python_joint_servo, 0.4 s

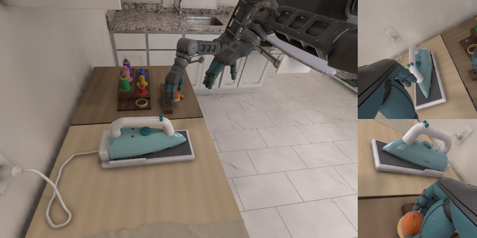R joints -1 17 -16 111 23 -68 -11, 470 -146 72, 0 0 -100, 85 53 0, 41, tips 15 17 124, 24 73 125, 6 73 125, -10 40 63. L joints 78 39 -94 136 38 -93 97, 395 60 254, 0 0 -100, -100 0 0, 96, tips 15 12 123, 21 -106 124, 4 -106 125, -13 -107 122. Torso joints 550. Base. Camera 778 494 567, -34 -65 -68, -91 42 6
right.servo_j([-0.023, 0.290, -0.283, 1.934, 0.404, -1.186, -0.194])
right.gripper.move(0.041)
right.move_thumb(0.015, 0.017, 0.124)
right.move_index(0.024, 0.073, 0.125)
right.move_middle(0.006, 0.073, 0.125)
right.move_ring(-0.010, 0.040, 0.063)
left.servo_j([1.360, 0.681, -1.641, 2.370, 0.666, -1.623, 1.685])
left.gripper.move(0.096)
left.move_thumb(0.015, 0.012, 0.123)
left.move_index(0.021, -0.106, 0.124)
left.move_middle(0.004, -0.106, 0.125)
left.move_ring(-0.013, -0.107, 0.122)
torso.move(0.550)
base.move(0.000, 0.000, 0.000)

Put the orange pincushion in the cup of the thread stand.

right.servo_j([0.207, 0.255, -0.235, 1.661, 0.452, -1.169, -0.238])
right.gripper.move(0.026)
right.move_thumb(0.016, 0.032, 0.122)
right.move_index(0.023, 0.063, 0.123)
right.move_middle(0.006, 0.065, 0.123)
right.move_ring(-0.010, 0.041, 0.058)
left.servo_j([1.361, 0.681, -1.639, 2.370, 0.669, -1.623, 1.684])
